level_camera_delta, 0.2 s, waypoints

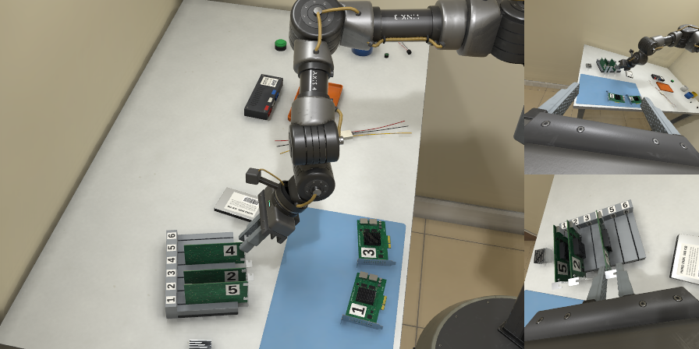R -20 1104 920, -60 79 -10, -8 7 99, 17. L 414 860 602, -83 35 44, 43 -13 90, 110. Camera 1178, 1 71 71, 100 -1 0

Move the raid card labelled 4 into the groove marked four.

R500500500501500499515 L500500500
